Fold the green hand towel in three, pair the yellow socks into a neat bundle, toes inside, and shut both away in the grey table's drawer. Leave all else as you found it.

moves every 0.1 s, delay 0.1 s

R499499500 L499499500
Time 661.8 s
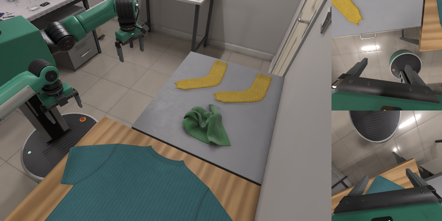C549 R400663385501600500570500571110e343620313 L463639454499600499430499429110e448608542

B501502501
B504507503
B508514505
L500500501 B513522508
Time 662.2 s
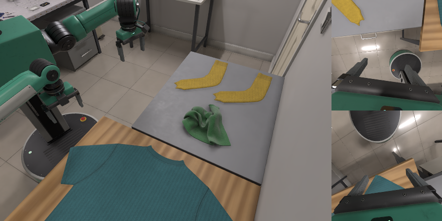C549 R401662386501600500570500572110e345620313 L465638455499600500430499428110e449608543

B517529510
B521536513
B524541515
B527547518
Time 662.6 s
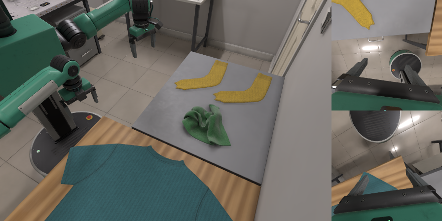C549 R418663393501600500568500574110e361620318 L479639464499600500433499426110e459608550

B530553519
B531556520
B533559522
R498499500 B535561523
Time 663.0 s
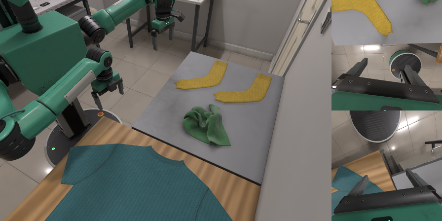C549 R446663406500600500563500577110e392620328 L503639481499600499437499422110e477608565

B536563523
B537565524
B536565524
B535563523
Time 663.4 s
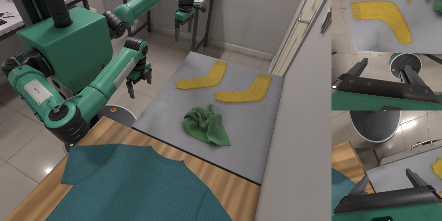C549 R478663424500600500558500582110e429620342 L529639502499600499442499418110e498608584

B535562523
B533558521
B531555520
B528550518
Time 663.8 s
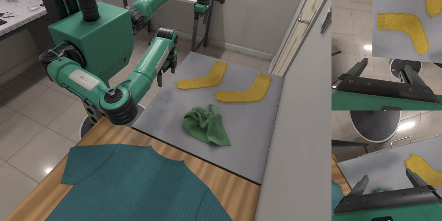C549 R507663443501600500552500585110e464620358 L553639524499600499448499415110e517608605

B526544517
B523538515
B519533512
B515527510
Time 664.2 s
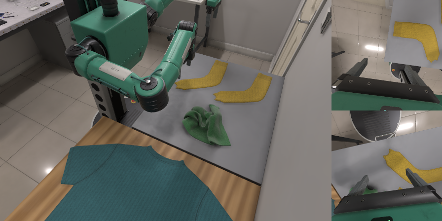C549 R527663458500600500548500588110e489620371 L569639541499600499452499412110e530608620

B511520507
B507511505
hold
hold
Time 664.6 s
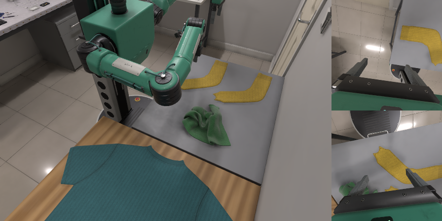C549 R535663464500600500547500588110e501620378 L576639548499600499454499411110e536608628

hold
hold
hold
hold
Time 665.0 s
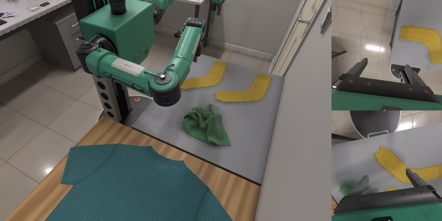C549 R534663464501600500547500588110e501620378 L575639548499600499453499411110e536608628

hold
R499499498500501500497 L498499498500500500497
R501499493500505500500 L497501490500503500500
R504500485500511500493 L496504479500506500493e512491489
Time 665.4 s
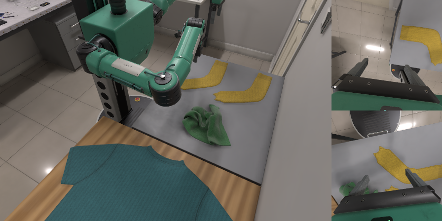C549 R534663463500600500548500588107e501620378 L575639547499600499453499412107e536608628

R508501474500519500500 L494508464500510500500e521488480
R511501467500525500493 L492511453500513500493
R512501462500528500500 L491512448500515500500
R512500461500530499493 L491511447500516499493
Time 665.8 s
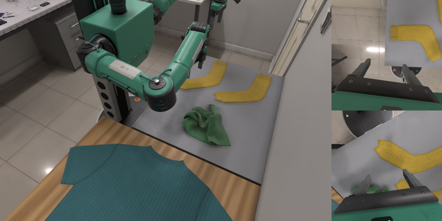C549 R538663452500600500571500570093e496620372 L573643532499600500440499420093e543602621

R512500461500530499500 L491511449500515500500e524472460
R512500461500529500493 L491511449499515500493e523474456
R512501461500529500500 L492512448499515500500e523478453
R513501461499530500493 L491512448499515500493e523483450
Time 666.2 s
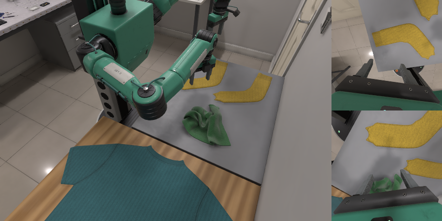C549 R544664436500600500594500534079e488621364 L570648510499600500424499435079e553590604

R513501461499530500500 L491512447500515500500e523486448
R513501461500530500493 L492511447499516499493e521490446
R513501461500530500500 L492511448499515499500e518493446
R513501461500530500493 L491511448499515500493e516496445
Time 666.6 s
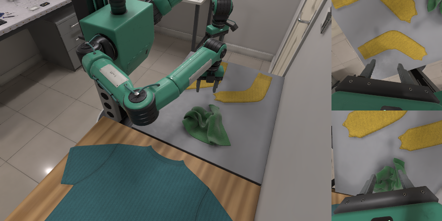C549 R549665419500600500600500491065e482621359 L566653488500600500411500454065e562584583

R513500461499530499500 L492512448500515500500e514498444
R512501461499529499492 L492512448500515500493e512502444
R512501462500529500500 L492512449499515500500e510506446
R513502462500529500493 L492511449499515500493e507508446
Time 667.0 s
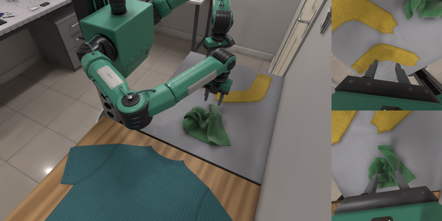C549 R555665403500600500587500450050e477621355 L563659467499600501404499474051e567582560

R513504463499530500500 L492512449499515499500e505510446
R512506464499530500500 L492513449500515499494e502511445
R512509465500530500500 L492515450499516500500e501515447
R511513467500529499500 L492518452499515500500e499518450
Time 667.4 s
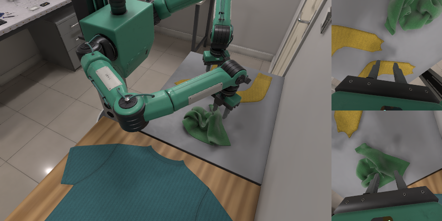C549 R560667387500600500557500418043e474622353 L560664445500600501400500496038e569586537

R511517469499528499500 L493522454499515500500e497520452
R510518471499527500500 L493524457499514499500
R508515477500522500500 L495521466499512499500
R505511485500516500500 L496516477500509500500
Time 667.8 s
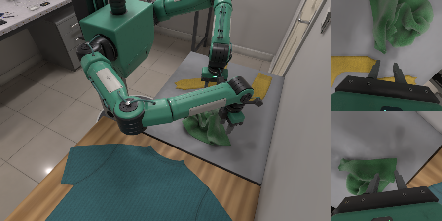C549 R565675373500600500520500402043e474625353 L556674426500600500401500517038e567593517

R502505493499508500500 L498508490
R500501499
L501499501499500499500
hold
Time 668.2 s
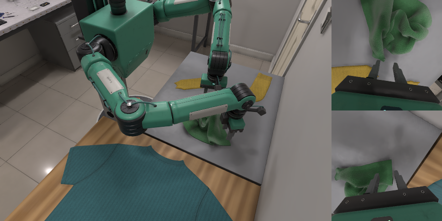C549 R565677370500600500510500401043e474626353 L556678421500600501403499523038e566598510

L500499501
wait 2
R499498502 L500498502
R499497503 L500497503
hold
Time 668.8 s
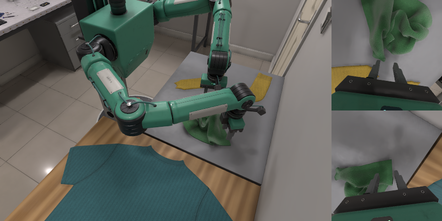C549 R565677370500600500510500401043e474626353 L556677421500600500403500523038e566597510

L499499502
hold
hold
R500504501 L501503502
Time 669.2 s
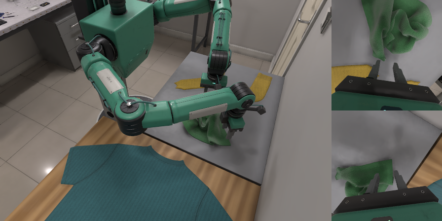C549 R565677371500600500510500401043e474626353 L556677422500600500403500523038e566597511

R502513502 L503512502
R504524503 L505522503
R505530504 L507528503
R504531504 L506529503
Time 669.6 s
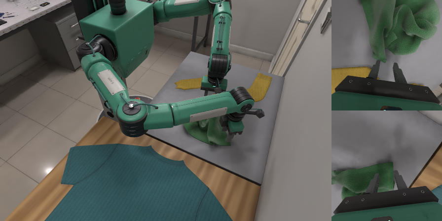C549 R567684371500600500510500401043e475629354 L557684422500600500403500523038e567600511

R503528503 L504527502
R501523502 L501522501
R500516501 L500514501
R499514501500500500497 L500507501
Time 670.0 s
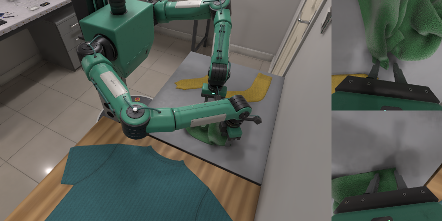C549 R568693372500600500510500401043e477634355 L559694423500600500403500523038e569607510

R499512501
R499510501
R499508500
R499506501500500501492 L501504501501500501492
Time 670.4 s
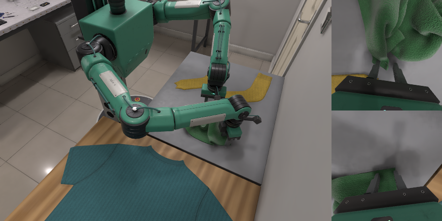C549 R568693372501600500511500401041e477634355 L559694423501600500403501523038e569608510

R498504504 L503503500
R498503506500500500490 L504502500500500501491
R498503508 L505502500500500501500
R498502508500500500490 L505502500501500501492
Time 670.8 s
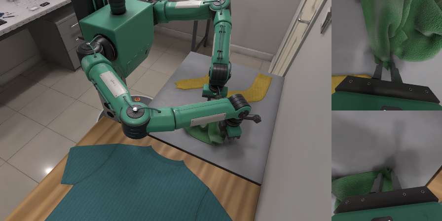C549 R568693373501600500511500401024e477634355 L561694422501600499403501523022e569608510

R498501509 L506501500
R498502507500500501493 L504501500500500500493
R498502505500500501493 L503502501500500500493
hold
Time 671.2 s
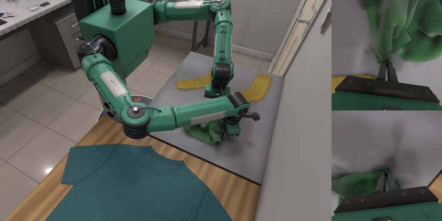C549 R568693376500600500511500401008e477634355 L563694422500600500403500523006e569609510

R499501502 L500501501
hold
hold
R499502501
hold
hold
L500502501
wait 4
L500501501
hold
hold
hold
R499501502
hold
R499502501
hold
hold
R499501501
hold
R499502501 L500502502
hold
hold
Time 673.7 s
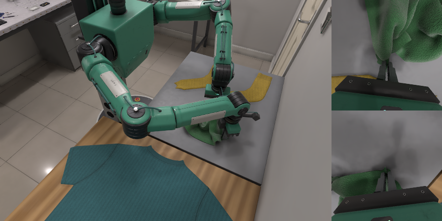C549 R567693376500600500511500401008e477634355 L563694422500600500403500523006e569609510

L499501501
hold
hold
R499501501 L500502501
hold
hold
R499502501
L500501501
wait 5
R499501501
hold
hold
R499502501
hold
hold
hold
L499502501
R499501501
L500501501
R499502502
hold
hold
R497490502500501500500 L500490502
